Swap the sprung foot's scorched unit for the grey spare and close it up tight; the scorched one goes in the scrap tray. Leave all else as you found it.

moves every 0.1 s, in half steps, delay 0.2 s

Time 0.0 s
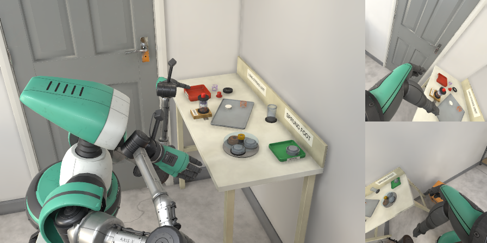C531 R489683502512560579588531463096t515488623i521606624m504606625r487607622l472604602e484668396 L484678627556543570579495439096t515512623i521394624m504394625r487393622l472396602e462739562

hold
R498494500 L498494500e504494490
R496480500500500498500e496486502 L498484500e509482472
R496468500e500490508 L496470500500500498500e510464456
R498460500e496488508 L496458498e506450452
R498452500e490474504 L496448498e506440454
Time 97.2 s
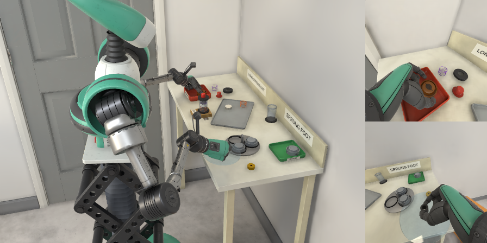C531 R528729577517572567597500476008t516531624i515563625m507545563r490543556l478542551e473697469 L515742744564577503505500400042t515492624i514415626m506456565r490458557l478459552e423695661

L535408444500508500500m500499504l500500503
L545406429498508499500m500499503r500500502l500500502e493494503
L555412417498508499500r500500502e502498504
L560420410500506500500r500500502e514500504
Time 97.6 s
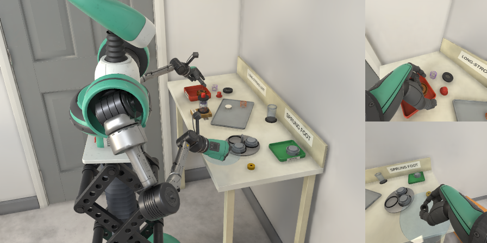C531 R528729577517572567597500476008t516531624i515563625m507545563r490543556l478542551e473697469 L520725735564577500500500400046t516495624i514412626m506457573r490459562l478460557e419693662

L562430402500506500500r500500502l501500501e527506503
L566436397r500500502e534504506
L568446394498506499500
Rt500515495 L569452392l500501501
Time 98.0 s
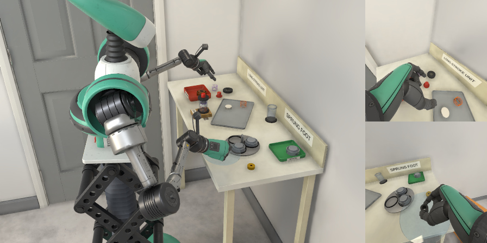C531 R528729577517572567597500476008t516531624i515563625m507545563r490543556l478542551e473697469 L532709716564577498496500400047t516495624i514412626m506456574r490460565l478460558e421693662

L570460390498504499500
L569468388500504500500e567504501
L571476386500504500500e571504494
L571484386500504500500e578508484
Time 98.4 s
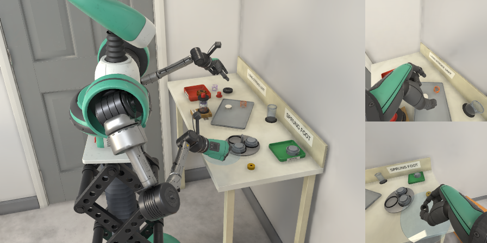C531 R528729577517572567597500476008t514531624i515563625m507545563r490543556l478542551e473697469 L546699693565576496494500400047t516495624i514412626m506456574r490460566l478461559e432695663

L572492384499504497500e579512471
L572500384499504497500e579514461
L570508383e578514451
L569518385498504499500e574512443
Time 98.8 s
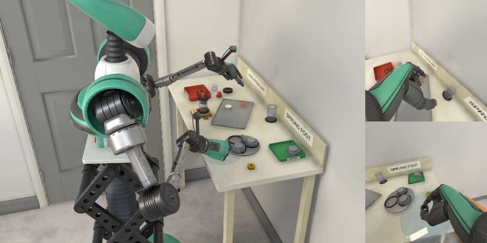C531 R528729577517572567597500476008t514531624i515563625m507545563r490543556l478542551e473697469 L562697667566575495492500400047t516495624i514412626m506456574r490460566l478461559e452697658

Rt503516495 L568526387499504497500e567512439
L567534388e563508434
L566544390499502497500e557506432
L564548392e551500430
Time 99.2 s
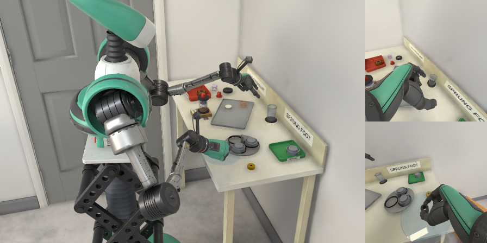C531 R528729577517572567597500476008t514531624i515563625m507545563r490543556l478542551e473697469 L575701647566575494491500400047t516495624i514412626m506456574r490460566l478461559e463699649

L562558395499504497500
L557566399499504497500e544492433
L554576404498502496500e547480454
L550582413499502494500e550470464
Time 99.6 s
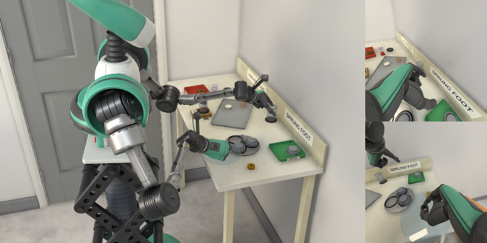C531 R528729577517572567597500476008t514531624i515563625m507545563r490543556l478542551e473697469 L588711625567574493489500401047t516495624i514412626m506456574r490460566l478461559e475699634

L544588430e541474455
L533586443499502497500e530482443
L521568461e519490453
Rt504516495 L510544478498500499500e512492472
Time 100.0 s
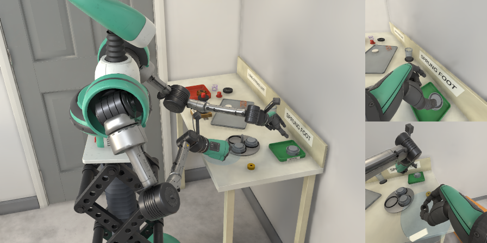C531 R528729577517572567597500476008t514531624i515563625m507545563r490543556l478542551e473697469 L599728608570571492488501401047t516495624i514412626m506456574r490460566l478461559e484694624

R500498500 L503526492
L502512497
hold
hold
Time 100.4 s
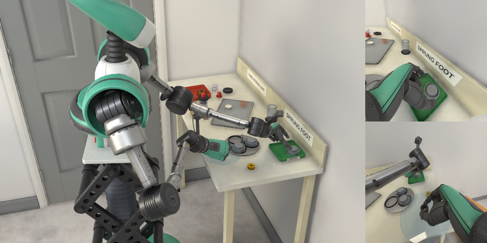C531 R528729577517572567597500476008t515531624i515563625m507545563r490543556l478542551e473697469 L601736603570571492488501401047t516495624i514412626m506456574r490460566l478461559e488692616

hold
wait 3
L512508503498516499500t499496500i500504500
L523518505498530499500t500495500i501504500
L520526506500528500500t500498500i501501500
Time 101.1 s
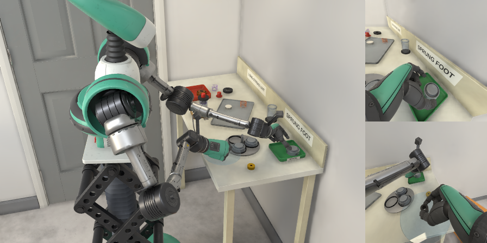C531 R528729577517572567597500476008t516530624i515563625m507545563r490543556l478542551e473697469 L601737603570571492488500401047t516495624i514412626m506456574r490460566l478461559e488692616

L513528502500516500500t500498500i501502500
L508526498t500492500i500508500m500500499r500500499l501500499
L505520496500502500500t500498500i500502500m500500501r500501500l501500500
L501512498t500501500i500499500r500500501
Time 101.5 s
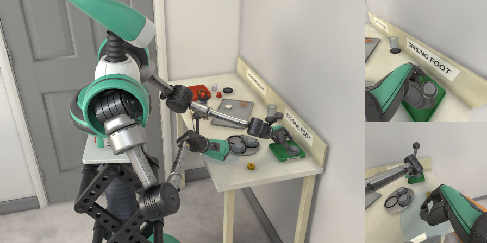C531 R528729577517572567597500476008t516530624i515563625m507545563r490543556l478542551e473697469 L605741603568571480472500404042t515492624i515414626m506456574r490460566l478461559e488692619

L500506500i500496500m500500501r500500501
hold
hold
hold
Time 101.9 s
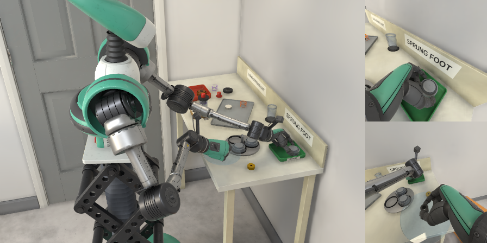C531 R528729577517572567597500476008t516530624i515563625m507545563r490543556l478542551e473697469 L606745603567571479471500404039t515490624i515416626m506456575r490460566l479461559e489691617

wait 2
L501498498t500494500i500504500
hold
Li500505500
L498498499t500496500i500505500
